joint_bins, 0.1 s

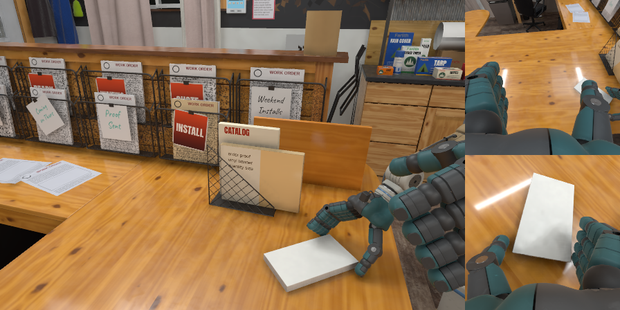R joints -22 -1 95 -1 -30 77, 402 -295 40, 69 -9 -72, 5 -98 18, 140, tips 0 -84 181, 43 82 184, 14 82 184, -14 82 184, -43 82 184. L joints 32 -1 102 30 -83 62, 652 10 449, 58 -58 -57, -73 -68 -5, 156, tips 0 97 180, 43 -93 183, 14 -93 183, -14 -93 183, -43 -93 183. Torso joints 711. Camera 1005 197 653, -42 -81 -41, -88 47 0

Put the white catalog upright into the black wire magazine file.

128 128 126 128 129 128 229 128 128 128 128 128 128 128 128 128 128 128 128 128 128 128 128 128 128 128 128 128 255 128 128 128 128 128 128 128 128 128 128 128 128 128 128 128 128
